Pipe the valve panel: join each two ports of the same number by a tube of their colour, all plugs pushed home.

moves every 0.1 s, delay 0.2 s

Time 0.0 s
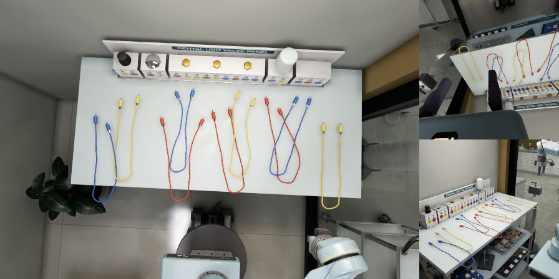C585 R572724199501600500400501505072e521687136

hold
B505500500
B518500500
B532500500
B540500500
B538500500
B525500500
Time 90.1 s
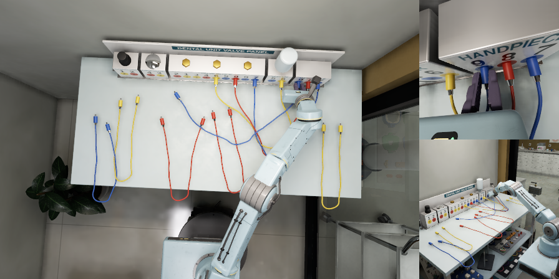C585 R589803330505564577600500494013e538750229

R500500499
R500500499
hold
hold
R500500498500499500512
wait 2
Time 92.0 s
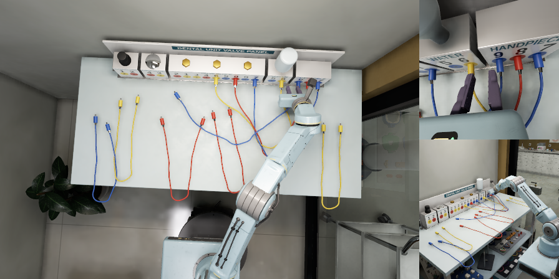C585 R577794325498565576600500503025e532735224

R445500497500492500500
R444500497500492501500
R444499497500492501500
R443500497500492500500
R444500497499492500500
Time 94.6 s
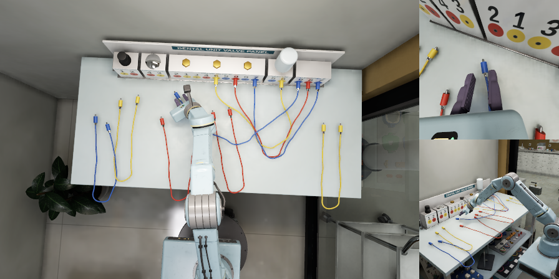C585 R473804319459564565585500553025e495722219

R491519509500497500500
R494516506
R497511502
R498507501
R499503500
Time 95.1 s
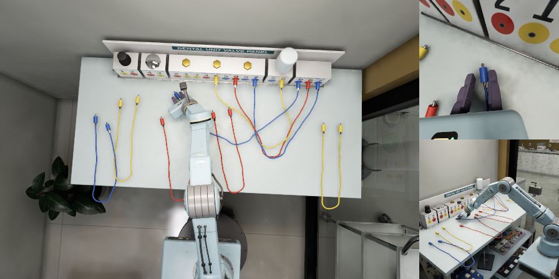C585 R468813323457564563582500557025e494731226

R500500499
hold
R500500500
R500500500500500500475
hold
R500500500
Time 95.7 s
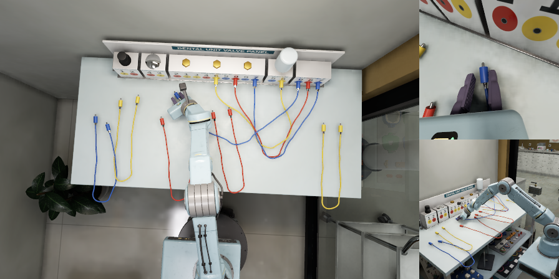C585 R468814323457564563582500557025e494731226

hold
hold
hold
hold
hold
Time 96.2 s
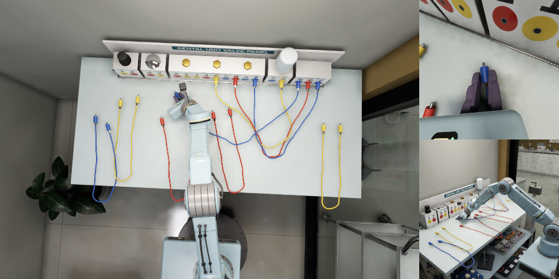C585 R468814323456564563582500557014e494731226

R500497500
R502492500500501500500
R505481500500503500500
R510472500500505500500
R516465499500507500500
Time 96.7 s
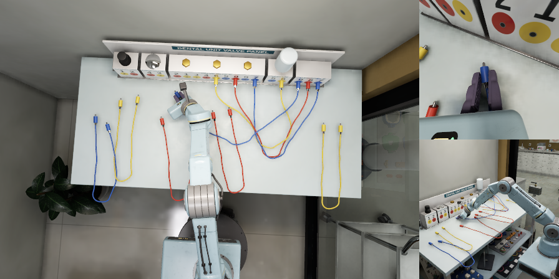C585 R469810323458564564583500555014e494729224

R523463499500509500500
R531464499500510500500
R538469498500511500500
R544478498500511500500
R550484498500512500500
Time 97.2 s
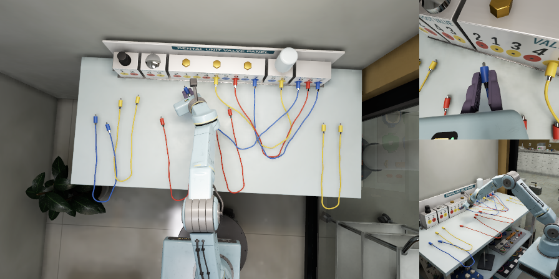C585 R481793323467564569591500542014e494720217

R552492498500512500500
R554497498500511500500
R553502498500511500500
R553505497500512500500e513502502
R551511497500512500500e513505505
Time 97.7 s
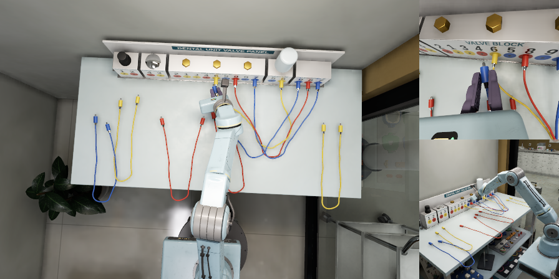C585 R509787322483564575598500522014e500715213

R546518499500511500500
R536526502500510500500
R526529506501509500500
R514526510501507500500
R507520511500505499500
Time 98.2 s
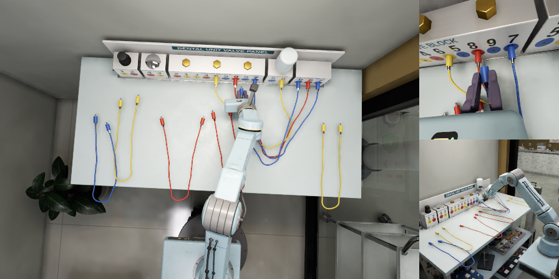C585 R533796321499564577600501501014e508719217

R502511511
R500504509500501500500
R501500505
R500500502
R500500501
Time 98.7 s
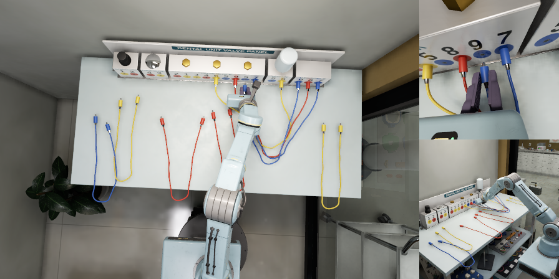C585 R536804327504564577600500495014e509727223

hold
hold
R500500501
R500500503
R500499504
R500499505501500500500
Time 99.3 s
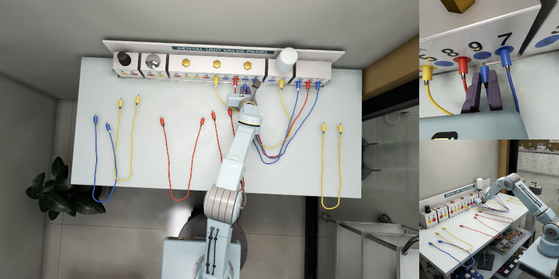C585 R536804327504564577600500495014e509727223

R500499507
R500500508
R499500508
R499499509501500500500
R499500512
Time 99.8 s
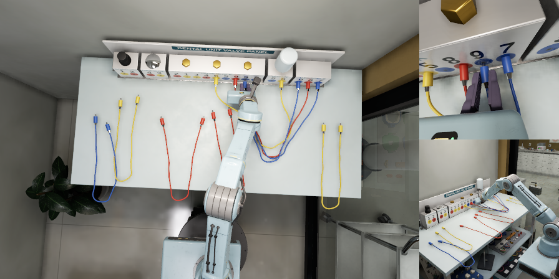C585 R536804331504563577600500495014e509730225

R498501513502500500500
R498501514
R498501515502501501500
hold
hold
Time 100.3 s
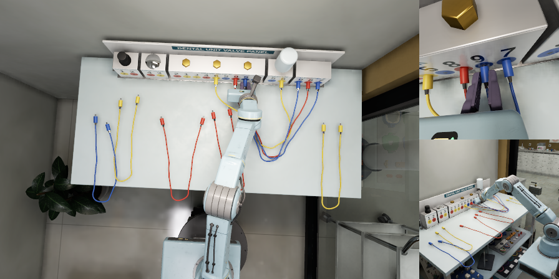C585 R536803332504563578600500495014e509731226

R498501508
R499501505501500500500
R499501502500500500500
R500501500
hold
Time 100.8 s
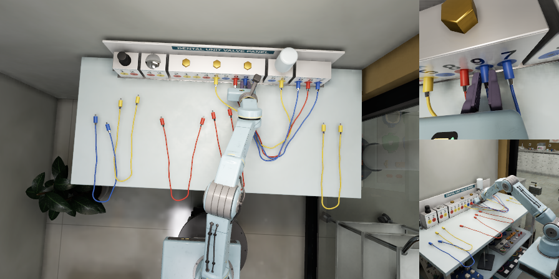C585 R536803333504563578600500495014e509731226

hold
R500501500499500500511
hold
hold
hold
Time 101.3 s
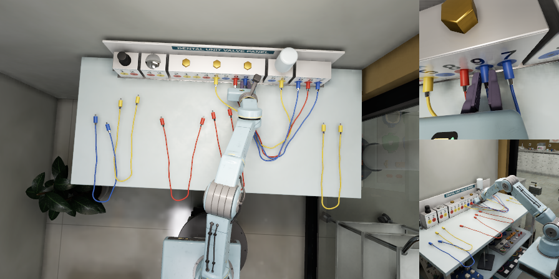C585 R536803333504563577600500495016e509731226

hold
hold
R500497499
R500493497
R500487493
R499484489500501500500
